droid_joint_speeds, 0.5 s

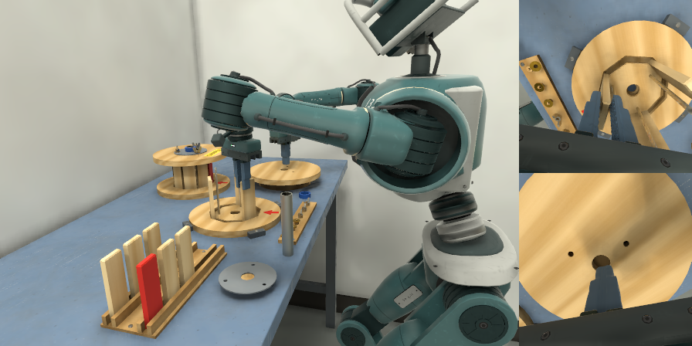R joints 98 72 -99 103 -88 88 -121, 433 -382 80, 0 0 -100, -47 -88 0, 0. L joints 105 16 -101 93 -75 83 -46, 443 14 119, 0 0 -100, 87 -50 0, 15. Torso joints 327. Base. Camera 81 904 424, 32 -91 -28, -95 -32 -5

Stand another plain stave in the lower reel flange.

[0.00, 0.00, 0.00, 0.00, 0.00, 0.00, 0.00, 1.00, 0.06, 0.00, 0.06, -0.03, 0.07, 0.08, -0.02, 0.84, 0.000, 0.000, 0.000, 0.000]
